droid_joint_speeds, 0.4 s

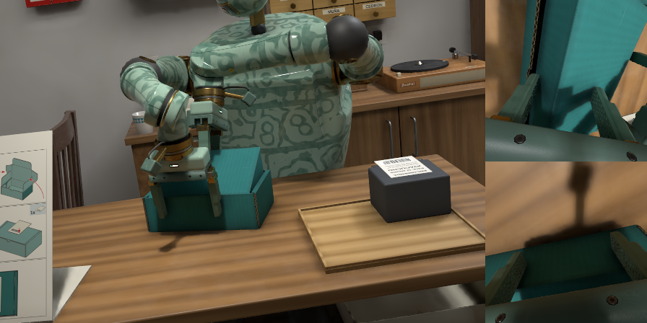R joints 117 -4 -115 40 -92 108 1, 627 -29 890, -14 -1 -99, 8 -100 0, 100. L joints 123 8 -95 104 -130 105 156, 504 -23 944, 38 3 -92, 92 7 38, 62. Torso joints 195. Base. Camera 1665 470 1300, -90 -33 -28, -30 94 -13

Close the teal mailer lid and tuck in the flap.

[0.00, -0.01, 0.00, -0.01, 0.00, 0.00, -0.01, 0.09, -0.05, 0.01, 0.05, -0.14, 0.17, 0.01, -0.16, 0.41, 0.000, 0.000, 0.000, 0.000]
